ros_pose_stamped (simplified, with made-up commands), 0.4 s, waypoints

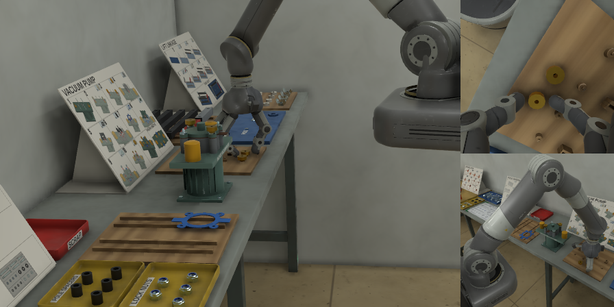R 584 -129 32, 0 0 -100, 75 67 0, 35, tips 0 -31 175, 30 119 162, 0 28 178, -30 123 158. Base. Camera -161 1557 541, 41 -87 -27, -91 -41 -6
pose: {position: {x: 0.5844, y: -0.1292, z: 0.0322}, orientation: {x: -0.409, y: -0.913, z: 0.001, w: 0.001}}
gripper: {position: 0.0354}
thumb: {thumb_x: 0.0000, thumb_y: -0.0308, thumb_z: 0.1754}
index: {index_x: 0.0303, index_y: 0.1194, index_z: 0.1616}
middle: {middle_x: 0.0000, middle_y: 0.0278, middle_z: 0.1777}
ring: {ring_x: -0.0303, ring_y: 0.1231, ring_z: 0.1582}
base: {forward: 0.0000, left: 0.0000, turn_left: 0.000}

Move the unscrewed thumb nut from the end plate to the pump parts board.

pose: {position: {x: 0.5844, y: -0.1292, z: 0.0336}, orientation: {x: -0.409, y: -0.913, z: 0.001, w: 0.001}}
gripper: {position: 0.0293}
thumb: {thumb_x: 0.0000, thumb_y: -0.0283, thumb_z: 0.1758}
index: {index_x: 0.0303, index_y: 0.1243, index_z: 0.1567}
middle: {middle_x: 0.0000, middle_y: 0.0264, middle_z: 0.1779}
ring: {ring_x: -0.0303, ring_y: 0.1249, ring_z: 0.1567}
base: {forward: 0.0001, left: 0.0000, turn_left: 0.000}
